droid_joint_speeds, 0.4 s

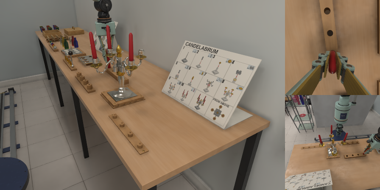R joints -7 57 90 0 33 111, 889 109 95, 1 0 -100, -97 25 0, 18. Torso joints 220. Base. Camera 420 -1202 507, 43 78 -45, 87 -49 -2

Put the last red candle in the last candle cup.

[0.09, -0.20, -0.01, 0.00, 0.22, -0.09, 1.00, 0.000, 0.000, 0.000, 0.000]
